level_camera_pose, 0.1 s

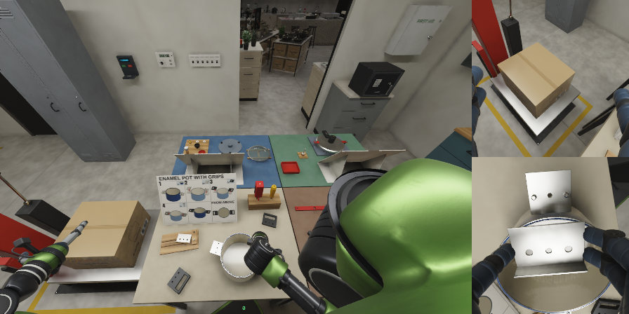R 88 810 218, -1 100 -2, -25 -2 -97, 67, tips 0 -44 145, 12 40 146, -12 40 146. L -581 582 197, -59 53 61, 71 0 70, 126, tips 0 75 145, 12 -74 147, -12 -74 147. Base. Camera 1848, 0 71 71, 100 0 0
R522703304499600498475498403067t500500500i500500500m500500500 L355646299441553561571500570126t500500500i500500500m500500500 B500500500

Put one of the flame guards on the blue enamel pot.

R529703302500600498474498404053t500512499i500491499m500491499
